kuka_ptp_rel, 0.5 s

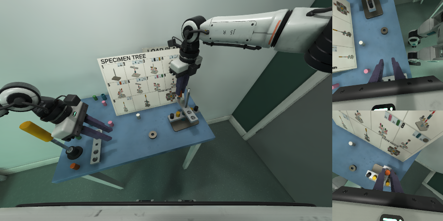R joints 107 14 -112 68 -69 76 11, 572 -70 951, 7 6 -100, 61 -79 -1, 19. L joints 101 80 -110 125 -79 60 -37, 370 242 891, 10 -41 -91, -97 -23 0, 30. Torso joints 343. Base. Head 0 50. Camera 147 0 1307, 65 0 -76, 0 -100 0

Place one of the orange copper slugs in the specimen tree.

R: PTP_REL {A1 -0.48, A2 -0.68, A3 -1.69, A4 0.25, A5 0.06, A6 -2.35, A7 0.42}
R: GRIP(12.9)
L: PTP_REL {A1 0.04, A2 -0.01, A3 0.03, A4 -0.03, A5 0.07, A6 0.06, A7 -0.01}
